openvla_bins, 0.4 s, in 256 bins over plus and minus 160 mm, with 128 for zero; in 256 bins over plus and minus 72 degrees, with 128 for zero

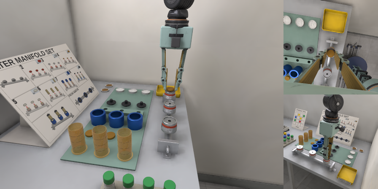R 131 -47 734, -1 91 43, 99 7 -12, 35. Camera 389, 2 -90 -43

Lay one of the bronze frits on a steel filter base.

128 133 130 128 128 128 46
